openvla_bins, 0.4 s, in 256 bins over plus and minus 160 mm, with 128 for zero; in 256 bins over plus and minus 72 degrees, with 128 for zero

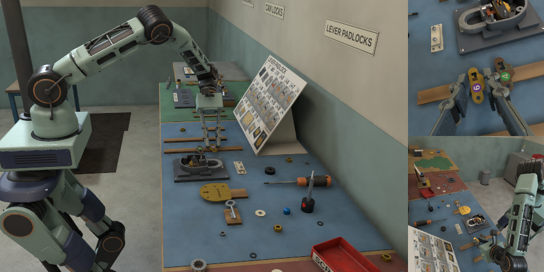R 31 20 1266, 7 94 -34, -99 4 -12, 25. Base. Camera 590, 1 -90 -43

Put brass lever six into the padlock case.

123 105 105 128 128 128 39 128 128 128
